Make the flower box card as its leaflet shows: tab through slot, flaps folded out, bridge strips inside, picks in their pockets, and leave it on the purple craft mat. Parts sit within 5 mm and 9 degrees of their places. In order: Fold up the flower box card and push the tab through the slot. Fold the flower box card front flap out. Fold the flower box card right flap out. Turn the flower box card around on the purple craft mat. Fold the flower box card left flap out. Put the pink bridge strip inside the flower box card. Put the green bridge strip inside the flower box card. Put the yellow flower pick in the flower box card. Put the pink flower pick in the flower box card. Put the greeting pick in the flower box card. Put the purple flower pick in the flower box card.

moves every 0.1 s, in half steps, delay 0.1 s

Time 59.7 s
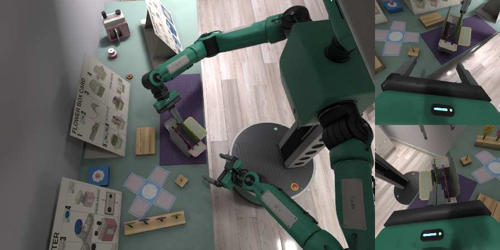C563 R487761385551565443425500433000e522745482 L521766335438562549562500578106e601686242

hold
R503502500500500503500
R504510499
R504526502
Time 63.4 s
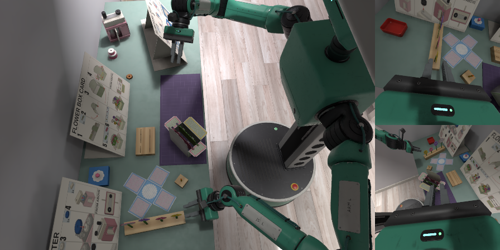C563 R484704423481562424403499524013e537725527 L493769291426566487484501599024e598695242

R503434554499540498500
R503432554497540500500
R504436551498536501500
R504460533500522500500
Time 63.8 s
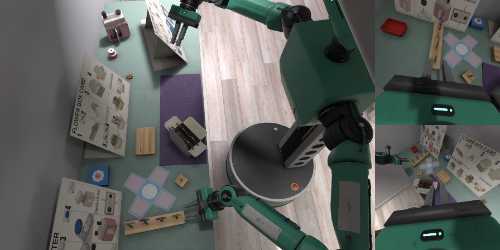C563 R485690434460562432414500550013e541716534 L493769291426566487484501599024e598695242

hold
R500498503500502500500
hold
hold
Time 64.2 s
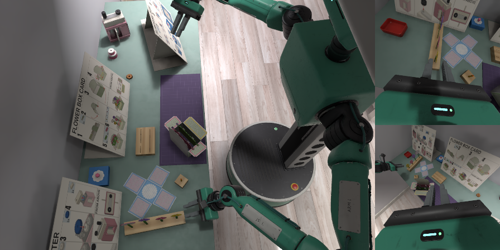C563 R485685438454562436419500559013e542713536 L493769291426566487484501599024e598695242

hold
R504500499
L503498500
hold
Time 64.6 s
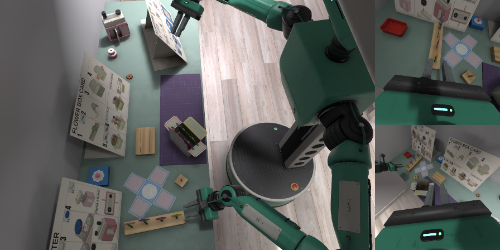C563 R485685438453561436419500559013e542713536 L493769291426566487484501599024e598695242

hold
L494514499499500498500
L485532497497502497500
L477536498497502497500
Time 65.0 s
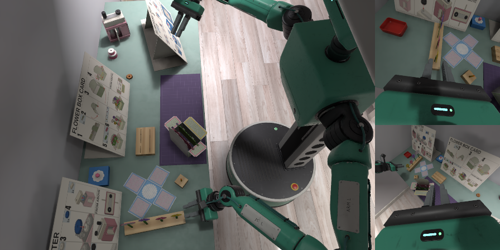C563 R485685438453561436419500559013e542713536 L493771291426566487484502599024e598695242

L475530498
L475524495e468500511
L476522496
L485512497
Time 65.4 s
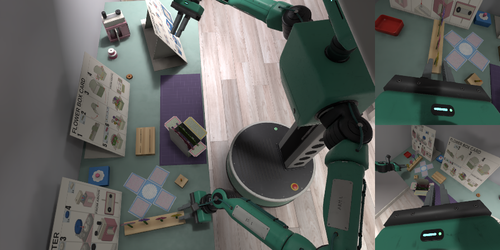C563 R485685438453562436419500559013e542713536 L487778290427567487485503599024e591696244

hold
hold
L504498502500500500476
hold
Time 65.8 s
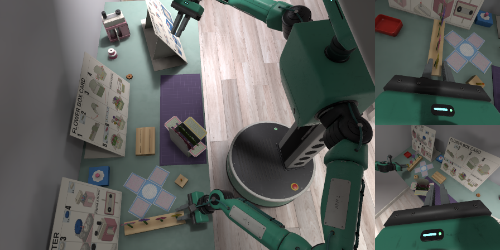C563 R485685438453561436419500559013e542713536 L486779290427567487485503599024e589697245

hold
hold
L502496499
L501480502
L503462503
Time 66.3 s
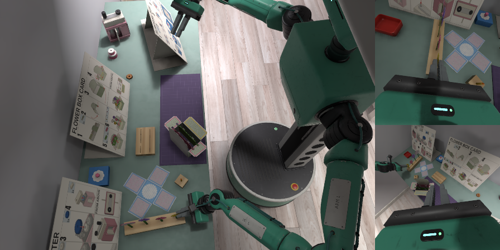C563 R485685438453562436419500559013e542713536 L486779290427567487485503599003e589696245

L512450511500504500500
L524448519500508500500
L539452538501520502500
L550458555501530502500
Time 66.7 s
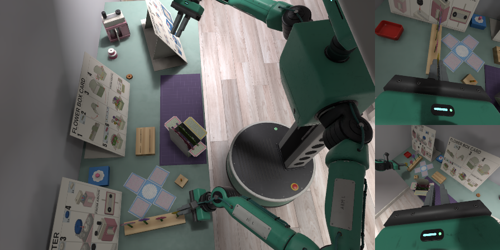C563 R485685438453561436419500559013e542713536 L488770292427567489488503599003e593693243

L556462571503536500500
L557464582502536499500e534500490
L555468589502534499500
L550470596501534502500
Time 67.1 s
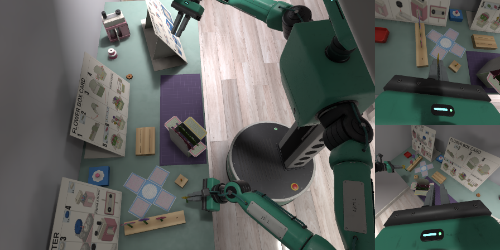C563 R485685438453561436419500559013e542713536 L498762305426567507511501599003e602692241

L541470601501534502500
L534470604503532500500
L525474606502532499500
L518478607502532499500
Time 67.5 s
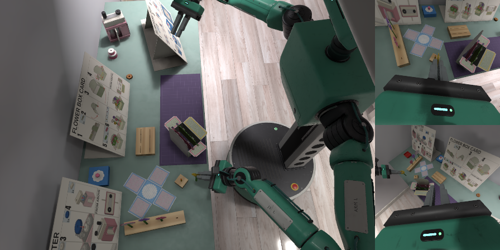C563 R485685438453562436419500559013e542713536 L507756326429566525534500594003e600691241

L508480610502532499500e419474531
L499482609503534500500e414470537
L491486609501536502500e407468548
L484490604501536502500
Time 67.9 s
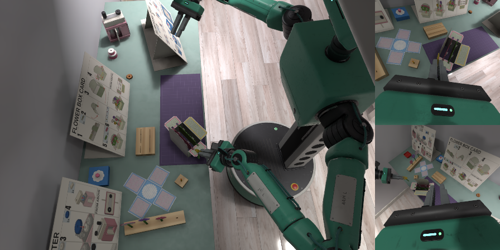C563 R485685438453562436419500559013e542713536 L509752348438566541555499584003e585686247

L478496596502536499500
L476504582502534499500
L480522555503522500500
L487534529
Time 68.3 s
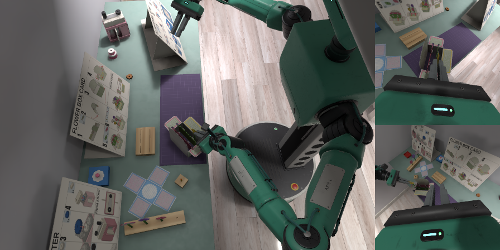C563 R485685438453562436419500559013e542713536 L505752368451566556574498567003e567678259

L496526508
hold
hold
hold
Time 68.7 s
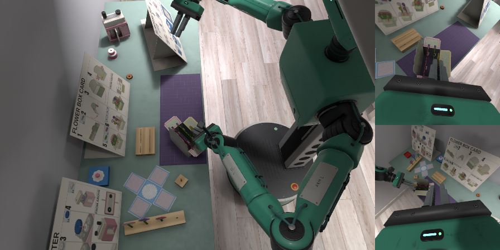C563 R485685438453562436419500559013e542713536 L503757372452565559576497564003e563682261

hold
L503498497499498498500
L503498495497496497500
L503502495
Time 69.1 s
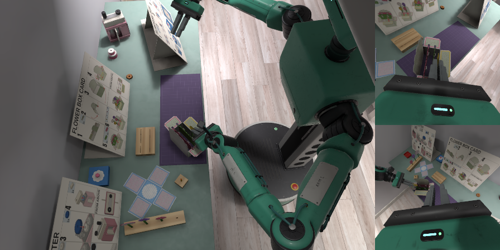C563 R485685439453561436419500559013e542713536 L503756372452566559576497565003e563682261

L502508499
L502510499
L499508498
L499506496
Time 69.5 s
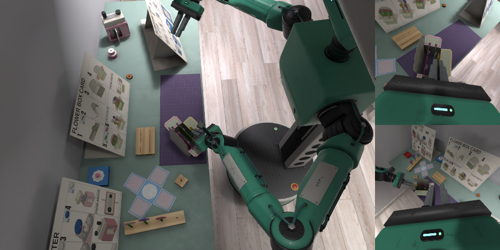C563 R485685439453561436419500559013e542713536 L503758371452567557575497566003e562683261

L500508497
L502508499
L503510500
L503510500
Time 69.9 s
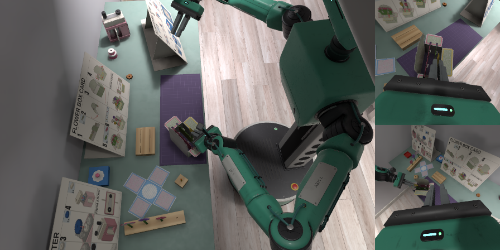C563 R485685438453561436419500559013e542713536 L502760371452567557575497566003e562684261

L503510500502500499500
L502510499
L502512499500500497500
L502512499500500497500
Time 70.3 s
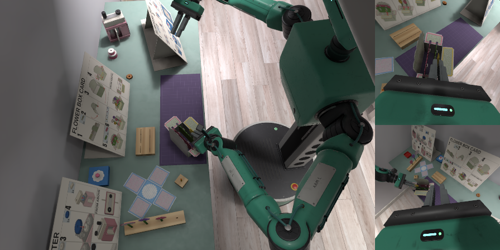C563 R485685439453561436419500559013e542713536 L502762371453567558575496566003e562686261

L503510500503500497500
L503510500
L502510499502500499500
L502510499502500499500
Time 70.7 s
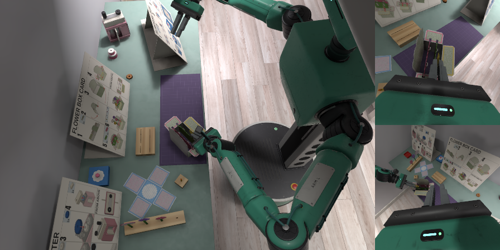C563 R485685439453561436419500559013e542713536 L502765371454567559575494566003e561687261

hold
hold
L503498500
hold
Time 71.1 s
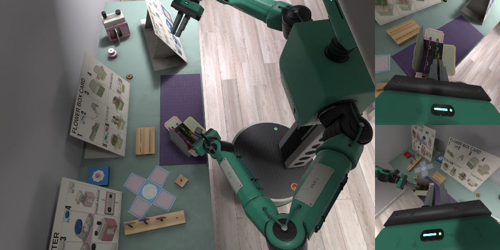C563 R485685438453561436419500559013e542713536 L502766371455567559575493566003e561688261

L503498500500500500514
hold
hold
hold
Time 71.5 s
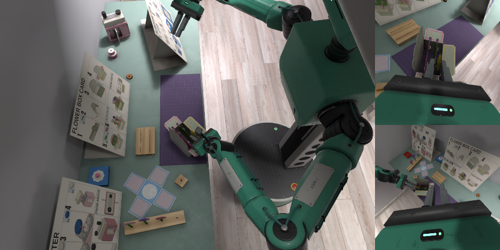C563 R485685439453561436419500559013e542713536 L502766371455567559575493566017e561688261

L505496496
L513482484
L521468469500498500500
L519464454500490500500
L507470440498480501500
